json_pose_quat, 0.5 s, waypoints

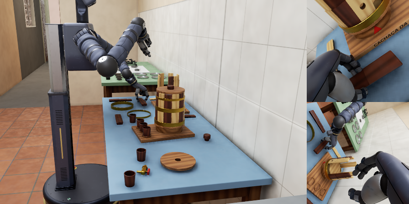R 408 -203 400, 51 16 -84, -9 99 13, 28, tips 15 25 124, 24 68 125, 6 68 125, -10 40 66, -22 39 60. L 434 154 28, 0 0 -100, -100 -2 0, 32, tips 15 -23 124, 23 -70 125, 6 -70 126, -10 -40 61, -21 -39 55. Base. Camera 117 -1744 559, 20 94 -27, 98 -20 2
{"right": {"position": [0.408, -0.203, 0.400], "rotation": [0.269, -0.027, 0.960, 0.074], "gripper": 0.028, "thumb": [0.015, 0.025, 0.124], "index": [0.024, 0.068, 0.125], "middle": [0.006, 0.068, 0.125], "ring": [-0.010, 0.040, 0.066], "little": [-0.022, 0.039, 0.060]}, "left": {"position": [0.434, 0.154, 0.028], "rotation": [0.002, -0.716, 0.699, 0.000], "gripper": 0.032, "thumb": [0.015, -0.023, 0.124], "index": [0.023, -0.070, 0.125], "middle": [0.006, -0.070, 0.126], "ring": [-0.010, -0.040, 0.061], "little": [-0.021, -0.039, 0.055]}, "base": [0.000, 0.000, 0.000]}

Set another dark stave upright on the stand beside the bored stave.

{"right": {"position": [0.406, -0.166, 0.436], "rotation": [0.122, 0.134, 0.982, 0.062], "little": [-0.021, 0.039, 0.060]}, "left": {"position": [0.430, 0.195, 0.071], "rotation": [0.107, -0.657, 0.746, 0.010], "gripper": 0.017, "thumb": [0.017, -0.044, 0.119], "index": [0.022, -0.060, 0.123], "middle": [0.006, -0.060, 0.122], "ring": [-0.010, -0.041, 0.058], "little": [-0.021, -0.040, 0.053]}}
